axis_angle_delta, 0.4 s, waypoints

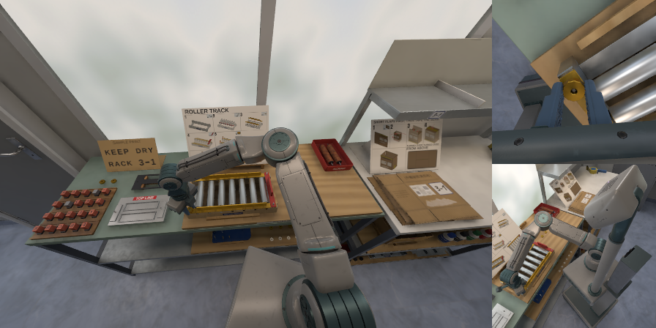R 231 501 90, 0 0 -100, 99 -12 0, 24. Base. Head 18 48. Camera -1 175 733, 64 21 -74, 31 -95 0

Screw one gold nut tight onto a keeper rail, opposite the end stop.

position: 0.0 0.0 0.0; rotation: -0.01 0.00 -1.00 25.2; gripper: 1.9
base: 0.0 0.0 0.0
